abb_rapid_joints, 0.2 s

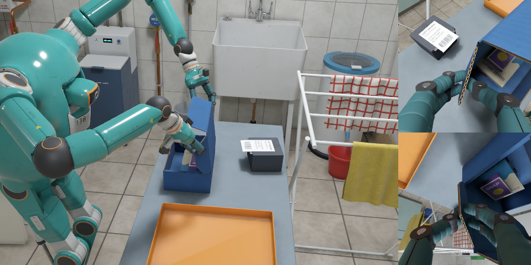R joints 72 66 -54 107 78 -58 -79, 551 -145 187, 44 42 -80, -72 69 -3, 0, tips 0 -7 144, 12 5 146, -12 10 145. L joints 133 58 -143 106 -44 7 -108, 553 147 183, 44 -42 -79, -74 -68 -5, 0, tips 0 8 144, 12 -4 146, -12 -9 146. Torso joints 475. Base. Camera 652 -1233 902, -8 86 -51, 99 10 2
T_ROB_R: MoveAbsJ [71.7,65.9,-54.5,107.3,77.8,-57.6,-79.1], vmax, fine, tool0;
T_ROB_R: g_MoveTo 0.0;
T_ROB_R: Set_thumb [0.0,-6.9,144.4];
T_ROB_R: Set_index [11.5,4.9,146.0];
T_ROB_R: Set_middle [-11.5,10.0,145.3];
T_ROB_L: MoveAbsJ [133.0,57.6,-142.8,106.3,-43.5,7.0,-108.3], vmax, fine, tool0;
T_ROB_L: g_MoveTo 0.0;
T_ROB_L: Set_thumb [0.0,7.6,144.4];
T_ROB_L: Set_index [11.5,-3.9,146.3];
T_ROB_L: Set_middle [-11.5,-9.2,146.4];
Set_torso [475.3];
Set_base [0.0,0.0,0.0];

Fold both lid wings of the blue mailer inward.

T_ROB_R: MoveAbsJ [72.5,64.9,-54.9,108.6,74.2,-59.1,-71.7], vmax, fine, tool0;
T_ROB_R: Set_thumb [0.0,14.6,131.8];
T_ROB_R: Set_index [11.5,-13.7,136.3];
T_ROB_R: Set_middle [-11.5,-5.1,138.5];
T_ROB_L: MoveAbsJ [136.0,54.1,-146.3,107.0,-45.0,4.7,-99.8], vmax, fine, tool0;
T_ROB_L: Set_thumb [0.0,-13.4,132.2];
T_ROB_L: Set_index [11.5,14.3,136.7];
T_ROB_L: Set_middle [-11.5,10.9,136.5];
Set_base [0.1,-0.1,0.0];
